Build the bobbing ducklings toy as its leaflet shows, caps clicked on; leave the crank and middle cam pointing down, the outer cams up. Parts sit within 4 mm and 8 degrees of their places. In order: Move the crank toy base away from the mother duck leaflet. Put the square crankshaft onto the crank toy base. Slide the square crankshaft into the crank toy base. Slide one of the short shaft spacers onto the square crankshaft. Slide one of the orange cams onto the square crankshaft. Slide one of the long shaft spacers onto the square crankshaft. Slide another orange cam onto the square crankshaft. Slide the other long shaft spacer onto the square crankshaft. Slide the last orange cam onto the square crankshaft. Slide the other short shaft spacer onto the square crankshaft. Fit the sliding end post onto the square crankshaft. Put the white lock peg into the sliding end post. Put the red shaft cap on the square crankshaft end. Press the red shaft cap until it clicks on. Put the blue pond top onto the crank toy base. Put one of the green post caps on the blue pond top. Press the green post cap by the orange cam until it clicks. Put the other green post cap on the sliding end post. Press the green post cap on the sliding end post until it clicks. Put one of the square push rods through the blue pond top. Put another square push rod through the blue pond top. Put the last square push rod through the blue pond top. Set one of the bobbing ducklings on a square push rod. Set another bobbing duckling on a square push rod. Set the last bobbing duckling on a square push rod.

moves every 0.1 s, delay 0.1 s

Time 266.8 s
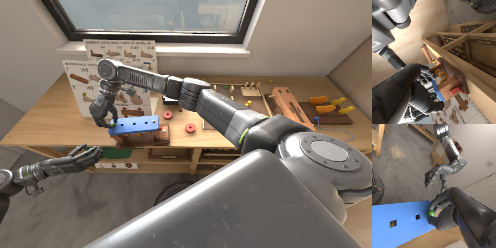C556 R422614326491600499446494416011t515534625i524561626m506559625r490540562l479539556e510574328 L405623299526531592405490530059t515490624i522416625m504416625r488415622l473414609e387597189 E473555

Rt500502499
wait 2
Rt500501500i500499500m500499500
R501498500t500500501i500501500m500501500
R501495500t500499500
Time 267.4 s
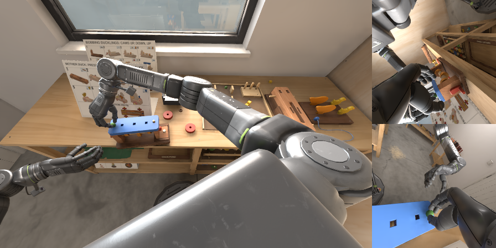C556 R422613326491600499446494416010t515535624i524560626m506560626r490541561l479540555e510573329 L405623299526531592405490530059t515490624i522416625m504416625r488415622l473414609e387597189 E473555

R501492499t500499500
R503488500500502500500t500498500i500501500m500501500
R505486501500505500500t500493500i500506500m500506500r500500502l500500502
R508484503500510500500t500490500i500510500m500510500r500499503l500499503
